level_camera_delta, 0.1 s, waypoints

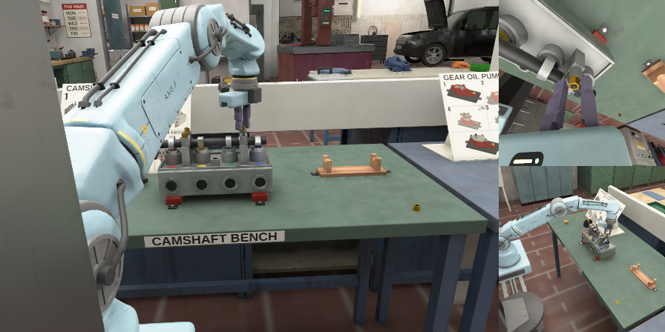R -16 219 933, -1 100 0, 62 1 79, 20. Base. Camera 395, -1 34 94, 100 2 0

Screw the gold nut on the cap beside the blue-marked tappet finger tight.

R494500502500441500500 B500500500
